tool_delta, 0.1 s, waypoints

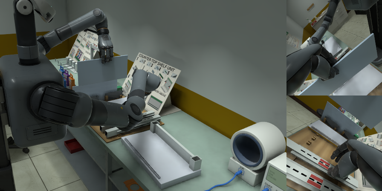R -19 670 1311, -7 100 -5, -57 0 82, 27, tips 17 25 124, 25 68 125, 6 69 125, -15 69 121. L -189 448 1447, 0 100 -1, -43 1 90, 0, tips 17 -37 123, 24 -53 125, 6 -52 124, -13 -50 121. Base. Camera 764, 2 41 91, 100 -5 0

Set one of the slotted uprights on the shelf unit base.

R500501502499499501501t500500500i500500500m500500500r500500500 L500499499500500501500t505468483i498521489m500507497r500506497
